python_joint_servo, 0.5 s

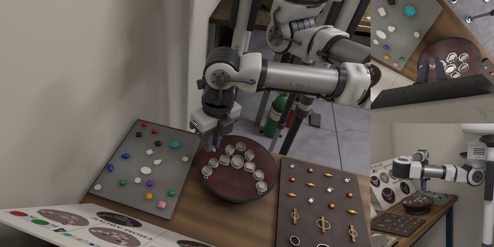R joints -44 98 84 128 80 89 44, 593 -134 116, 0 0 -100, -79 62 -1, 16. Torso joints 659. Camera 994 -75 590, -67 -22 -71, -32 95 1
arm.servo_j([-0.767, 1.716, 1.466, 2.226, 1.396, 1.560, 0.772])
arm.gripper.move(0.016)
torso.move(0.659)

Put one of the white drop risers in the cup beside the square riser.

arm.servo_j([-1.041, 1.636, 1.424, 2.385, 1.422, 1.621, 1.608])
arm.gripper.move(0.012)
